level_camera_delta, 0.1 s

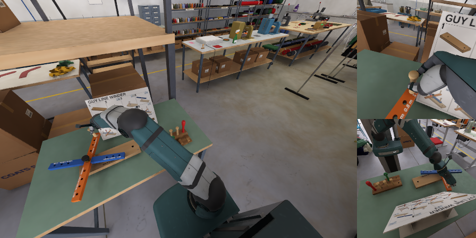R -570 625 479, -50 84 -21, -38 0 92, 4, tips 15 34 124, 16 60 125, 7 45 63. Base. Head -25 47. Camera 753, 0 73 69, 100 0 0

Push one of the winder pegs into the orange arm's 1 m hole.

R475500493500497500496t501514495i502487495m500500500 B500500500 E501500
